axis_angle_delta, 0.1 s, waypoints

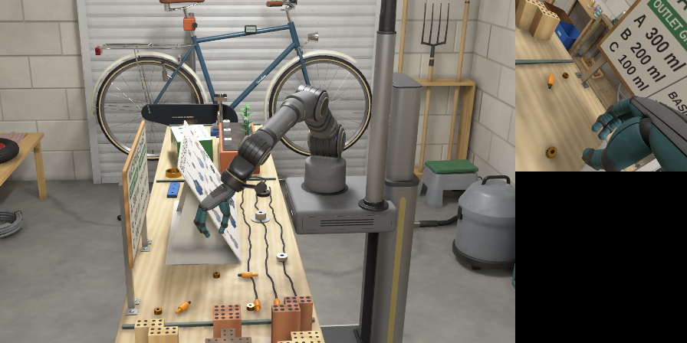R 415 482 119, 0 -1 -100, 97 26 -1, 22, tips 13 23 104, 20 58 105, 5 57 105. Base. Camera 414 1836 766, -7 -94 -34, -100 7 0

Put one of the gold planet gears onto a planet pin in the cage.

position: 0.2 0.2 -4.2; rotation: 0.84 -0.53 -0.08 0.5; gripper: 2.4; thumb: 0.0 -0.3 0.1; index: 0.0 0.2 0.1; middle: 0.0 0.2 0.1
base: 0.0 0.0 0.0
